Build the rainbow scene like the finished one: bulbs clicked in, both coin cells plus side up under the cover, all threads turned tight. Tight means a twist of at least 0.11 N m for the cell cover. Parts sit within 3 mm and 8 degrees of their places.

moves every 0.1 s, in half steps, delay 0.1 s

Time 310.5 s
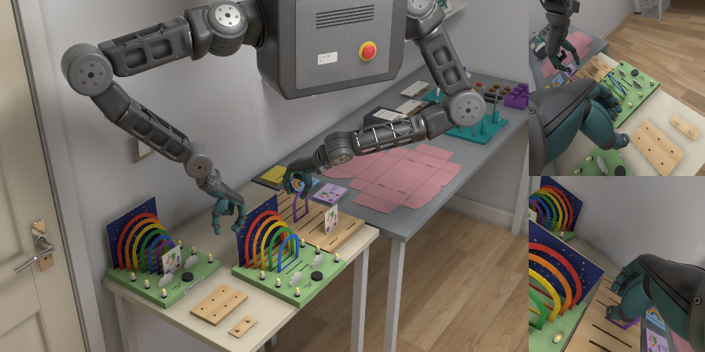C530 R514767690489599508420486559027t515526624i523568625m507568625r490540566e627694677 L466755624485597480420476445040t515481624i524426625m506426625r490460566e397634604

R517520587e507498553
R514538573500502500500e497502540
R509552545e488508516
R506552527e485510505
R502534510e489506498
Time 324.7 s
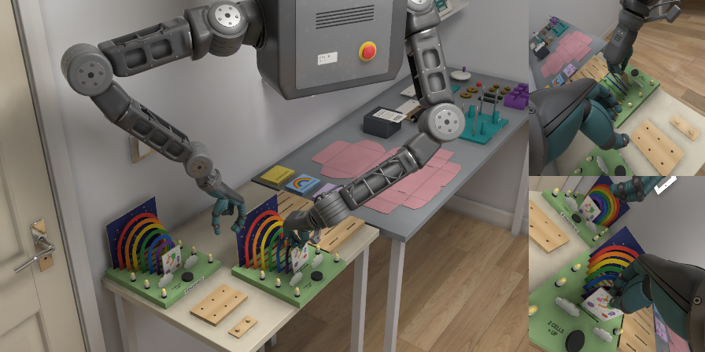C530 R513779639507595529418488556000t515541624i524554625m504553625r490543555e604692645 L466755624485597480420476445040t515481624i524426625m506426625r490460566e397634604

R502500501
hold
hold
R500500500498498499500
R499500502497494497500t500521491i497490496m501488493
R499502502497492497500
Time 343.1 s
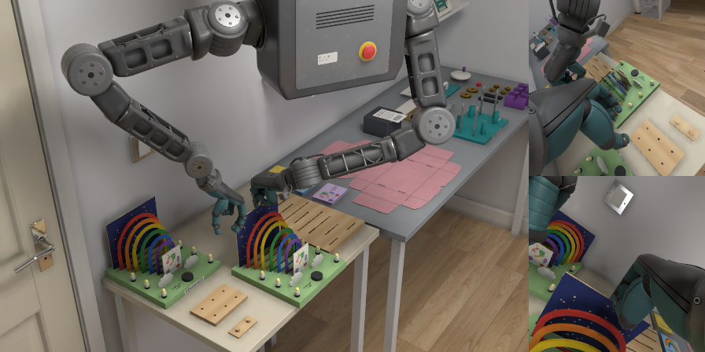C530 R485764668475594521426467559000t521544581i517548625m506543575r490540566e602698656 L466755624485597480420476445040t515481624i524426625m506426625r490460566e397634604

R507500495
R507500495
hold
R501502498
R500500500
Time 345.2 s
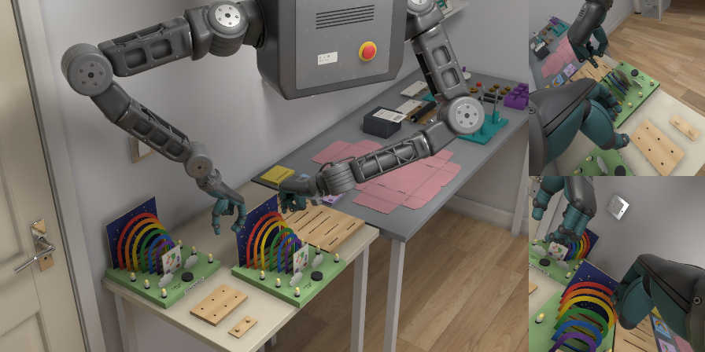C530 R505759652475594521426467559000t521544581i517548625m506543575r490540566e618692654 L466755624485597480420476445040t515481624i524426625m506426625r490460566e397634604

R471544525
R461552532
R466546526
R480532517
R491518508
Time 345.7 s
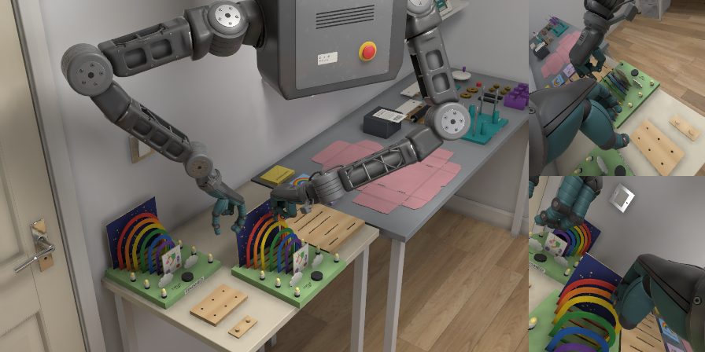C530 R498769657475594521426467559000t521544581i517548625m506543575r490540566e611696656 L466755624485597480420476445040t515481624i524426625m506426625r490460566e397634604

R500510500
R501510498
R500508500
R500504500
R501502498
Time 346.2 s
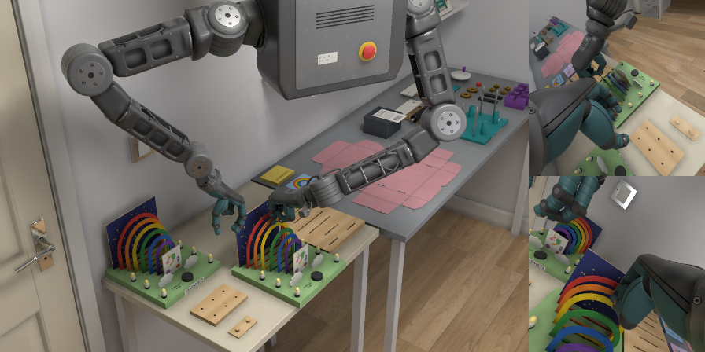C530 R497772658475594521426467559000t521544581i517548625m506543574r490540566e609697657 L466755624485597480420476445040t515481624i524426625m506426625r490460566e397634604

R504500495
R507500495
R507500495
R505500497
R504500495
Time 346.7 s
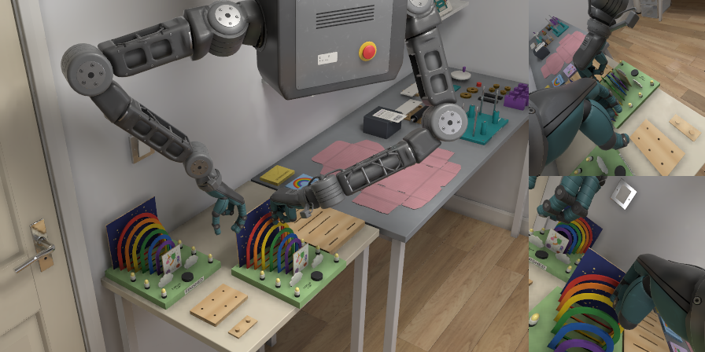C530 R499772657475594521426467559000t521544581i517548625m506543574r490540566e609697657 L466755624485597480420476445040t515481624i524426625m506426625r490460566e397634604

hold
R501494498
R503468500
R499442502
R481450515
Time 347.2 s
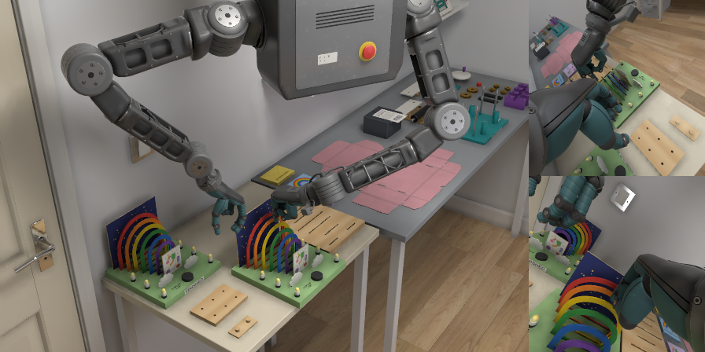C530 R499767656475594521426467559000t521544581i517548625m506543574r490540566e611696656 L466755624485597480420476445040t515481624i524426625m506426625r490460566e397634604

R461476530
R450494539500500500500
R452498537
R453496539
R456494536
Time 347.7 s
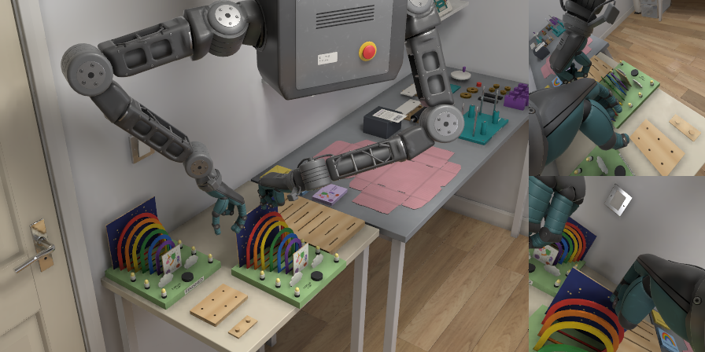C530 R489762664475594521426467559000t521544581i517548625m506543574r490540566e607697655 L466755624485597480420476445040t515481624i524426625m506426625r490460566e397634604

R472498523
R489506509
R500510500
R501510498
R500508500
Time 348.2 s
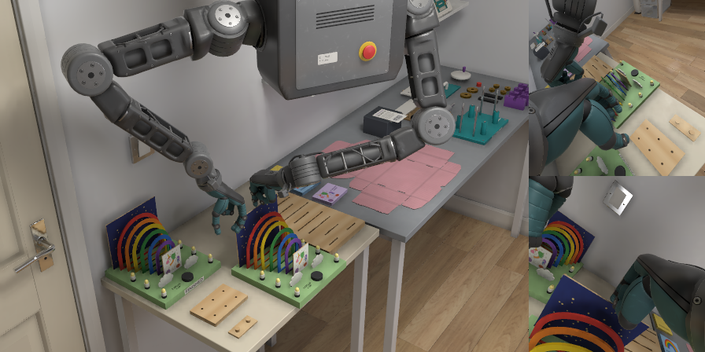C530 R484763668475594521426467559000t521544581i517548625m506543574r490540566e602698656 L466755624485597480420476445040t515481624i524426625m506426625r490460566e397634604

R501508498
R501504498
R505502497
R508502494
R508502494
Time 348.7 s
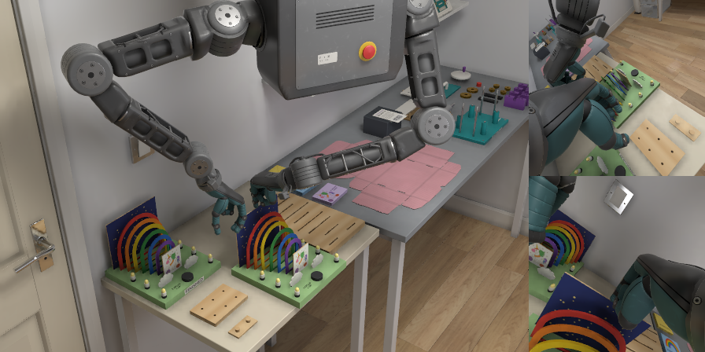C530 R485764667475594521426467559000t521544581i517548625m506543574r490540566e602698656 L466755624485597480420476445040t515481624i524426625m506426625r490460566e397634604

R507500495
R505502497
R503502497
hold
R501500498
R500498500
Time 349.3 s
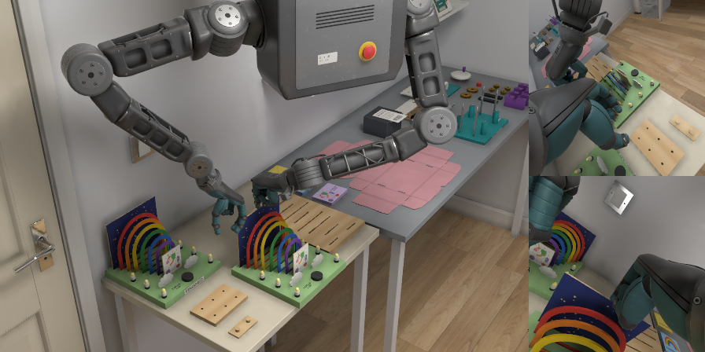C530 R486764667475594521426467559000t521544581i517548625m506543574r490540566e603698656 L466755624485597480420476445040t515481624i524426625m506426625r490460566e397634604

R500498500
R500496500
R500488500
R503480497
R519476485
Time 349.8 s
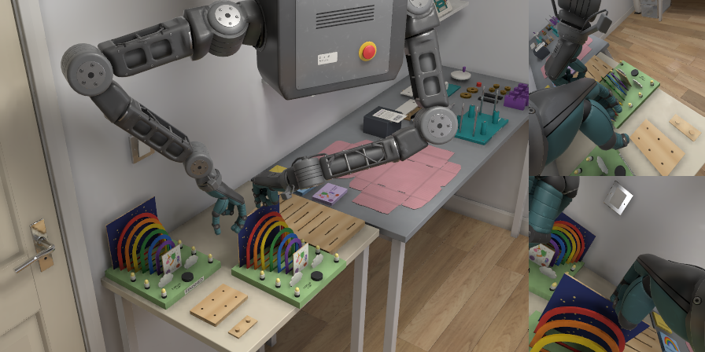C530 R486763667475595521426467559000t521544581i517548625m506543574r490540566e604698656 L466755624485597480420476445040t515481624i524426625m506426625r490460566e397634604

R534480474
R530488478
hold
hold
hold
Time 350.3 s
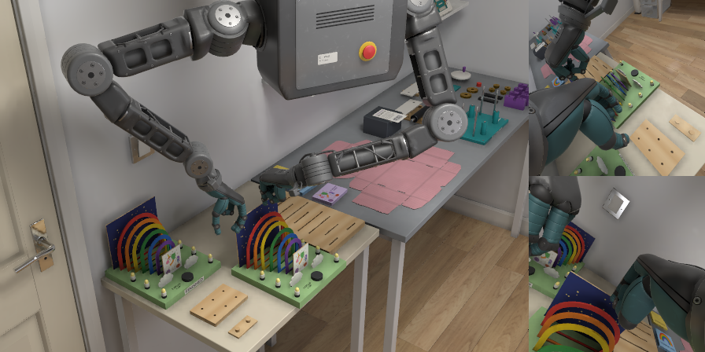C530 R491759663475594521426467559000t521544581i517548625m506543574r490540566e609696654 L466755624485597480420476445040t515481624i524426625m506426625r490460566e397634604

R534500474
R563500449
R574502440
R552500458
R527500478
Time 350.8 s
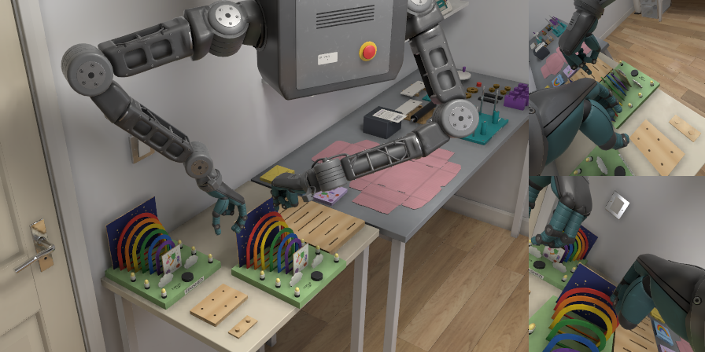C530 R501759655475595521426467559000t521544581i517548625m506543574r490540566e616692653 L466755624485597480420476445040t515481624i524426625m506426625r490460566e397634604

R511500491
hold
R500500500
R499504502
R487522512
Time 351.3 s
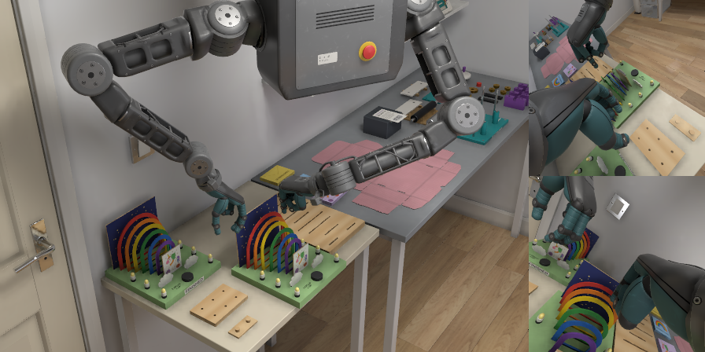C530 R505759652475594521426467559000t521544581i517548625m506543574r490540566e618691653 L466755624485597480420476445040t515481624i524426625m506426625r490460566e397634604

R472542523
R464550529
R466546526
R480532517
R492518506
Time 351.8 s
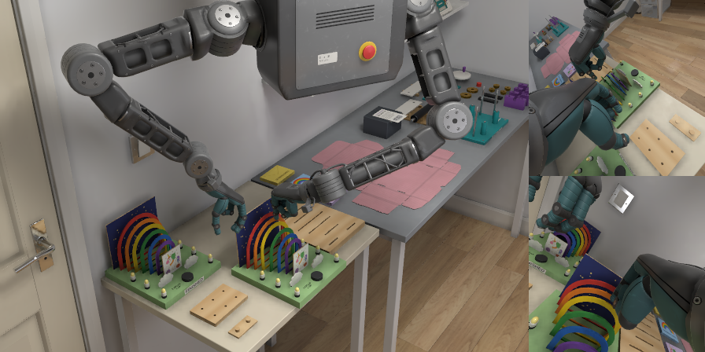C530 R498768657475594521426467559000t521544581i517548625m506543574r490540566e611695655 L466755624485597480420476445040t515481624i524426625m506426625r490460566e397634604

R500510500
R500510500
R500508500
R500506500
R501502498
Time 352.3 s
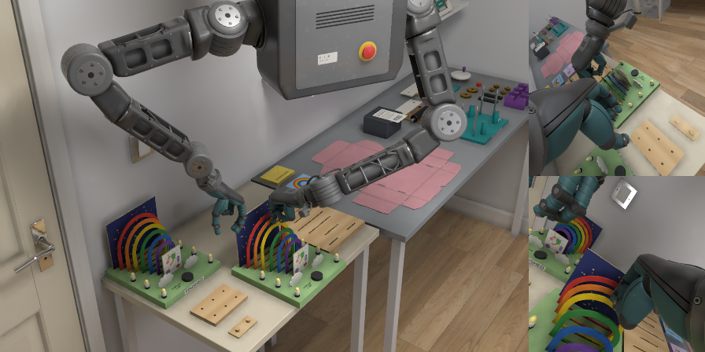C530 R498772658475594521426467559000t521544581i517548625m506543574r490540566e609696656 L466755624485597480420476445040t515481624i524426625m506426625r490460566e397634604

R504500495
R507500495
R507500495
R505502497
R504502495
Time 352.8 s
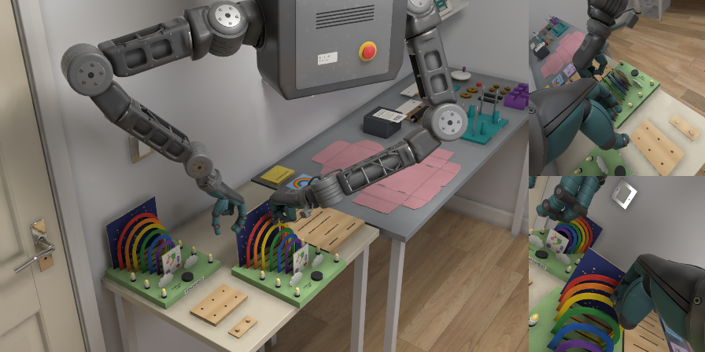C530 R498772657475594521426467559000t521544581i517548625m506543574r490540566e609696656 L466755624485597480420476445040t515481624i524426625m506426625r490460566e397634604

R503500497
R503494497
R501466498
R497442503e522490496
R481450515
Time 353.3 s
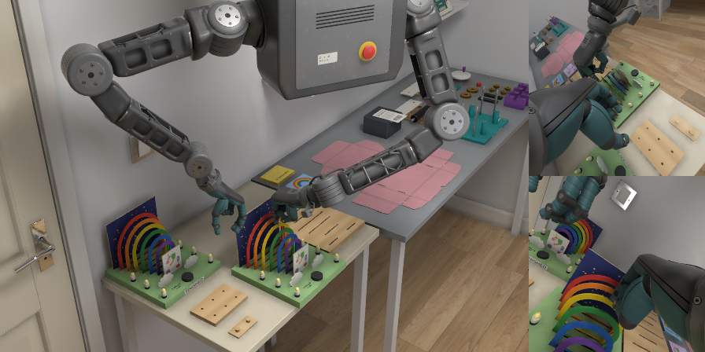C530 R499769656475595521426467559000t521544581i517548625m506543574r490540566e611695655 L466755624485597480420476445040t515481624i524426625m506426625r490460566e397634604

R462476531
R450492539
R450496539
R453496539
R456496536
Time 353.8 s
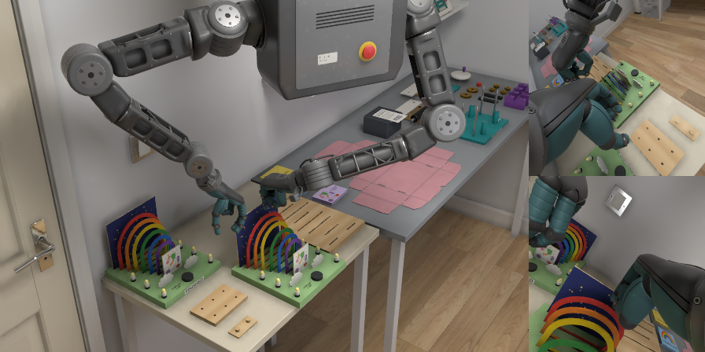C530 R490762663475595521426467559000t521544581i517548625m506543574r490540566e607697655 L466755624485597480420476445040t515481624i524426625m506426625r490460566e397634604

R472500523
R489506509
R500510500
R500512500
R500510500
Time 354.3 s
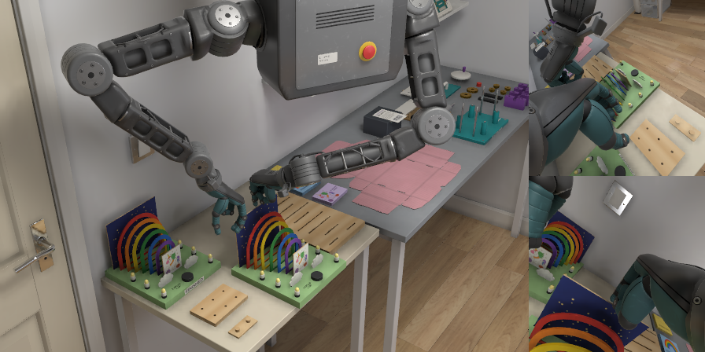C530 R484763668475595521426467559000t521544581i517548625m506543574r490540566e602699656 L466755624485597480420476445040t515481624i524426625m506426625r490460566e397634604

hold
R503502497
R505502497
R507502495
R507502495
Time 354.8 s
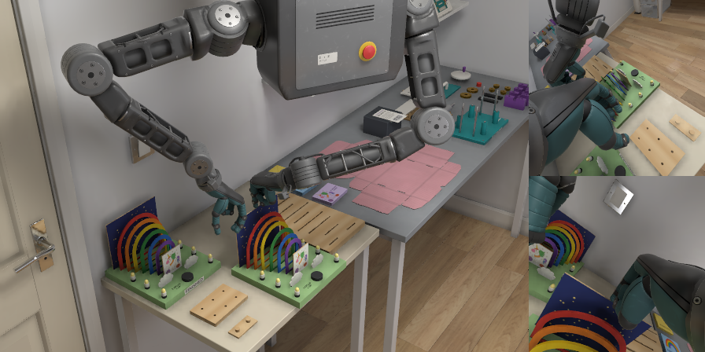C530 R485764668475594521426467559000t521544581i517548625m506543574r490540566e602699657 L466755624485597480420476445040t515481624i524426625m506426625r490460566e397634604

R507502495
R507502495
hold
hold
R500500500
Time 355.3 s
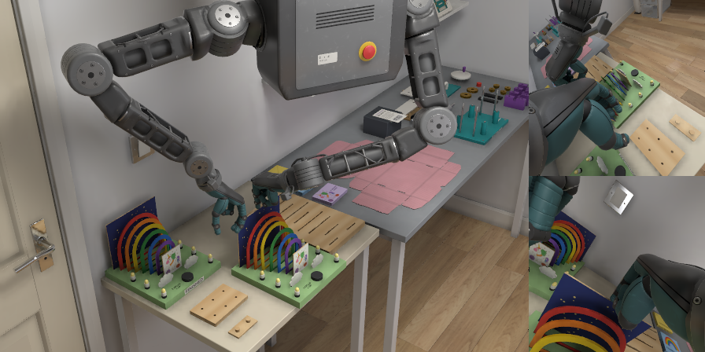C530 R486764667475594521426467559000t521544581i517548625m506543574r490540566e603698656 L466755624485597480420476445040t515481624i524426625m506426625r490460566e397634604

R501498498
R501498498
R500496500
R499488502
R503480497
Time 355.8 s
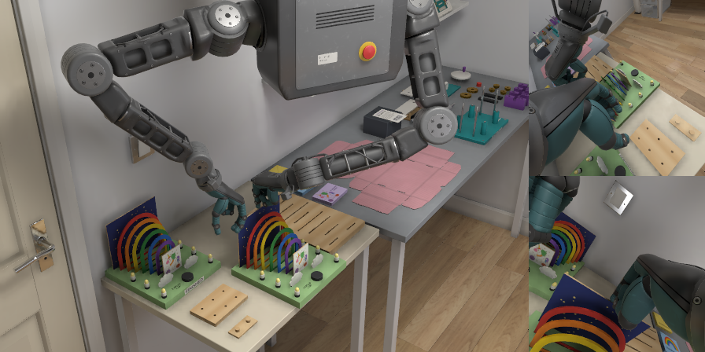C530 R486763667475594521426467559000t521544581i517548625m506543574r490540566e603698656 L466755624485597480420476445040t515481624i524426625m506426625r490460566e397634604

R519476485
R534480474
R530488478
hold
hold
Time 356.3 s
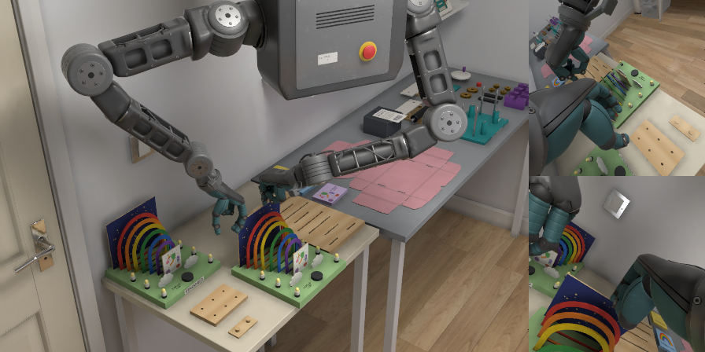C530 R491759663475594521426467559000t521544581i517548625m506543574r490540566e608696654 L466755624485597480420476445040t515481624i524426625m506426625r490460566e397634604

hold
hold
R531500474
R563500449
R574500440
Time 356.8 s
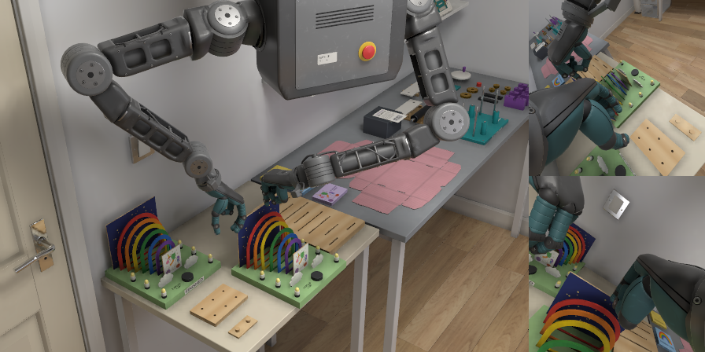C530 R495759659475594521426467559000t521544581i517548625m506543574r490540566e610695654 L465755624485597480420476445040t515481624i524426625m506426625r490460566e397634604

R555500458
R528500477
hold
hold
hold
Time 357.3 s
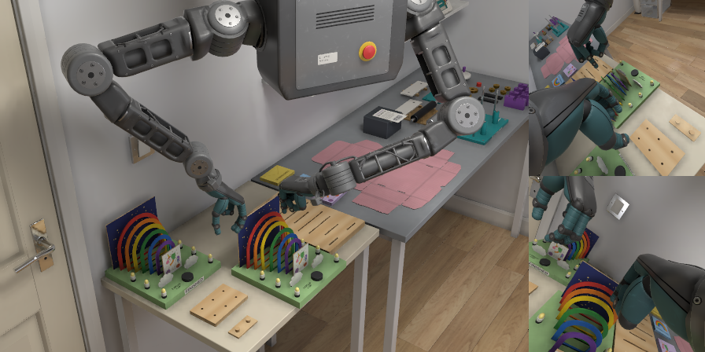C530 R505759652475594521426467559000t521544581i517548625m506543574r490540566e618691653 L466755624485597480420476445040t515481624i524426625m506426625r490460566e397634604

R487522512497500500500
R472544523
R462552531
R468546528
R480532517
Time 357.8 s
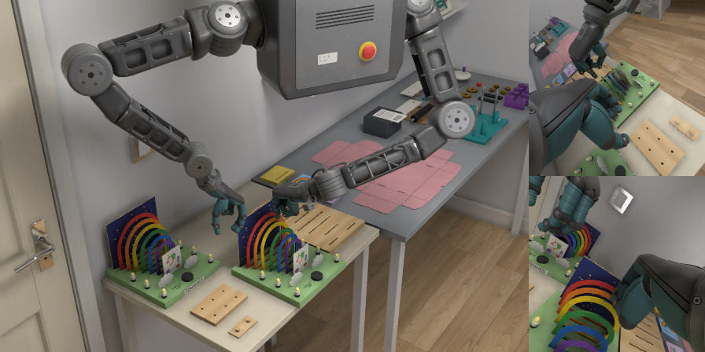C530 R499767656475595520426468559000t521544581i517548625m506543574r490540566e613694655 L466755624485597480420476445040t515481624i524426625m506426625r490460566e397634604

R492516506
R500510500
R500510500
R500510500
hold
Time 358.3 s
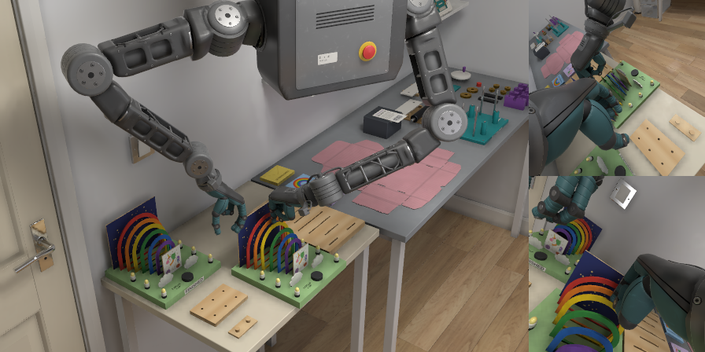C530 R497771658475595520426468559000t521544581i517548625m506543574r490540566e609696656 L466755624485597480420476445040t515481624i524426625m506426625r490460566e397634604

R501502498
R503500497
R507502495
R507500495
R507500495
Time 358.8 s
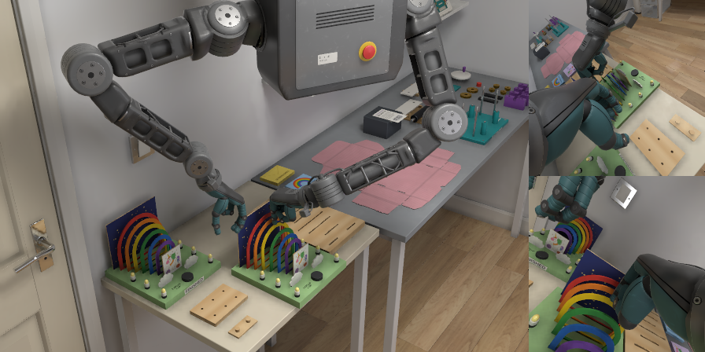C530 R498772657475595520426468559000t521544581i517548625m506543574r490540566e609696656 L466755624485597480420476445040t515481624i524426625m506426625r490460566e397634604

R504500495
R503500497
R501498498
R500490500
R503478500
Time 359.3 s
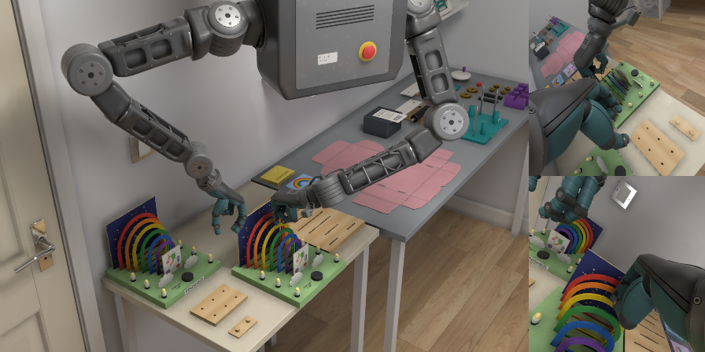C530 R499771656475595520426468559000t521544581i517548625m506543574r490540566e610696656 L466755624485597480420476445040t515481624i524426625m506426625r490460566e397634604

R507460495
R514446491
R523448480
R532462475
R523478480
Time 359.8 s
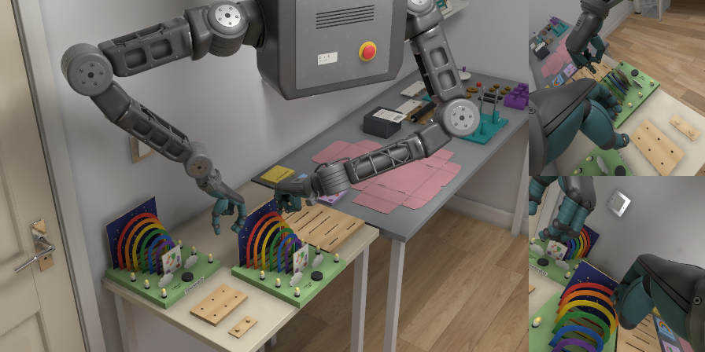C530 R503761653475595520426468559000t521544581i517548625m506543574r490540566e616693654 L466755624485597480420476445040t515481624i524426625m506426625r490460566e397634604

hold
hold
hold
hold
R515476489
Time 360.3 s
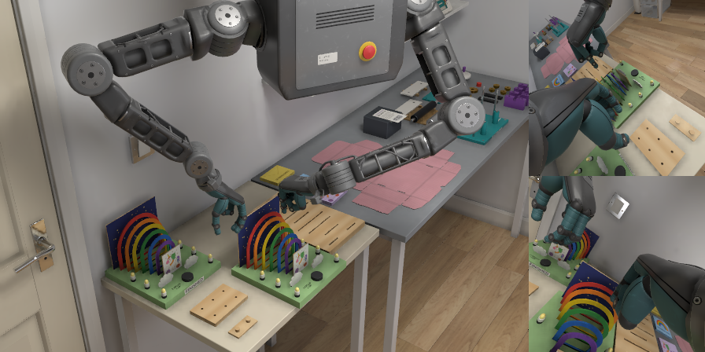C530 R505759652475595520426468559000t521544581i517548625m506543574r490540566e618691653 L466755624485597480420476445040t515481624i524426625m506426625r490460566e397634604

R532452475
R559448453
R571462443
R570472444
R555480455
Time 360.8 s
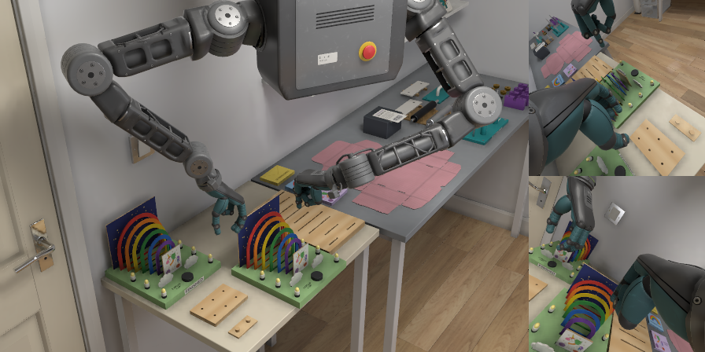C530 R517749642475595520426468559000t521544581i517548625m506543574r490540566e628685651 L466755624485597480420476445040t515481624i524426625m506426625r490460566e397634604

R529488475
hold
R500500500
hold
hold
Rt500501508i499509503m500500504r500500501
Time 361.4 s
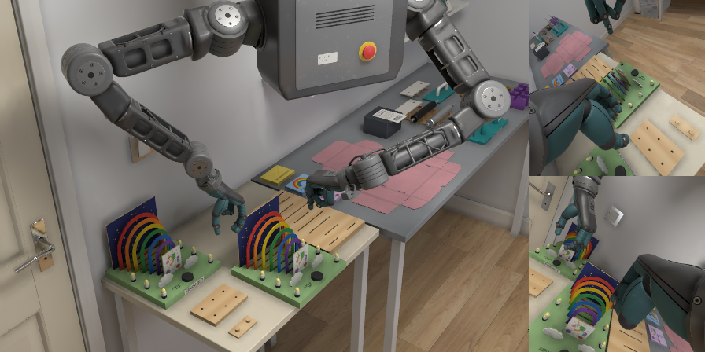C530 R522747638475595520426468559000t521544581i517548625m506543574r490540566e632681651 L466755624485597480420476445040t515481624i524426625m506426625r490460566e397634604

Rt498492529i499527505m499505523r500499513
Rt496468542i500545502m498528543r499508537
Rt495449533i503543499m498552543r497545553
Rt497454514i505533495m499555525r498562540
Rt498472499m500537507
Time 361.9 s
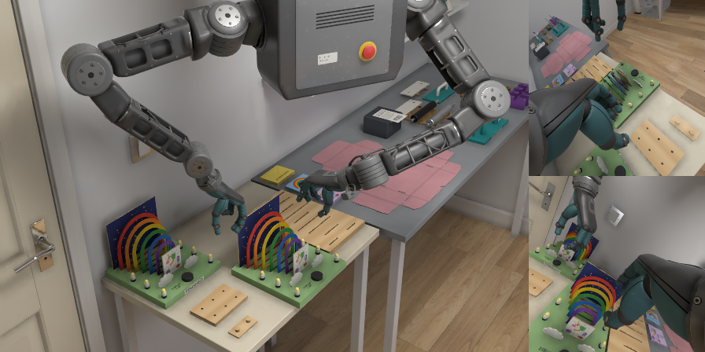C530 R522747638475595520426468559067t516506626i518594627m504581623r488564617e632681651 L466755624485597480420476445040t515481624i524426625m506426625r490460566e397634604

Rm500516500r500527500
Rr500512498
hold
hold
hold
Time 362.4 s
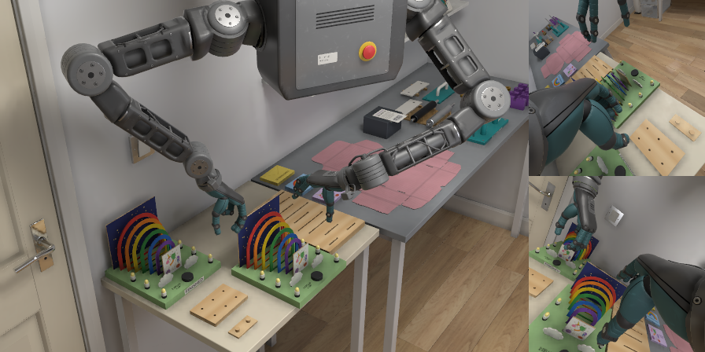C530 R522747638475595520426468559096t515488623i521602625m504606625r488606622e632681651 L466755624485597480420476445040t515481624i524426625m506426625r490460566e397634604

hold
hold
hold
hold
hold
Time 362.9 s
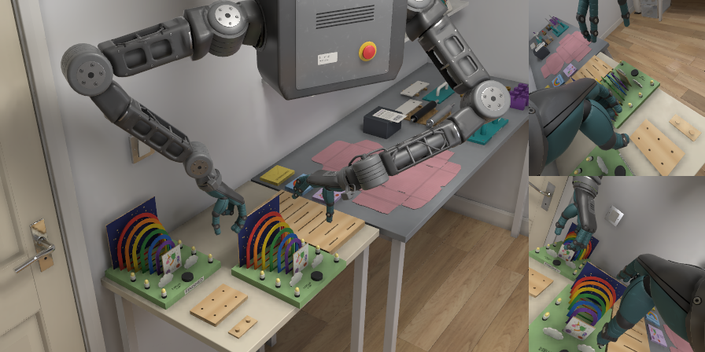C530 R522747638475595520426468559096t515488623i521602625m504606625r488607622e632681651 L466755624485597480420476445040t515481624i524426625m506426625r490460566e397634604

hold
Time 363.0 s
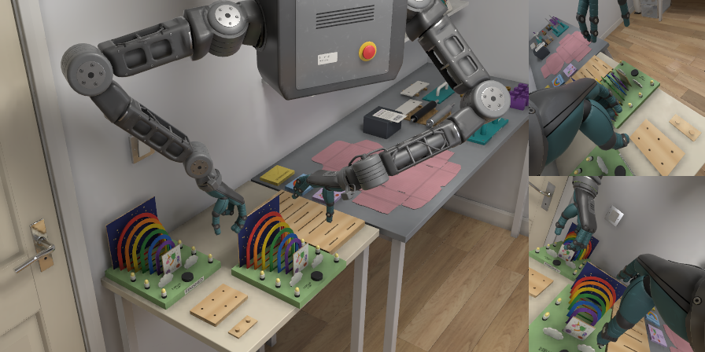C530 R522747638475595520426468559096t515488623i521602625m504606625r488607622e632681651 L466755624485597480420476445040t515481624i524426625m506426625r490460566e397634604

hold
hold
hold
hold
hold
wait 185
done
